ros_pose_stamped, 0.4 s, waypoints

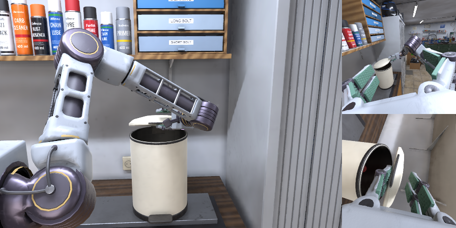R 570 -461 471, 82 53 -22, 27 -2 96, 45. L 330 102 731, 18 -98 -8, -95 -19 23, 112. Camera -425 -439 709, 98 -5 -22, -5 -100 -1
right_pose: {position: {x: 0.5700, y: -0.4611, z: 0.4711}, orientation: {x: 0.431, y: 0.652, z: 0.571, w: 0.252}}
right_gripper: {position: 0.0453}
left_pose: {position: {x: 0.3302, y: 0.1016, z: 0.7308}, orientation: {x: 0.616, y: -0.403, z: 0.466, w: 0.491}}
left_gripper: {position: 0.1120}

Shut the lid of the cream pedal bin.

right_pose: {position: {x: 0.5344, y: -0.4335, z: 0.4285}, orientation: {x: 0.403, y: 0.669, z: 0.553, w: 0.290}}
right_gripper: {position: 0.0452}
left_pose: {position: {x: 0.3295, y: 0.1011, z: 0.7308}, orientation: {x: 0.615, y: -0.403, z: 0.467, w: 0.490}}
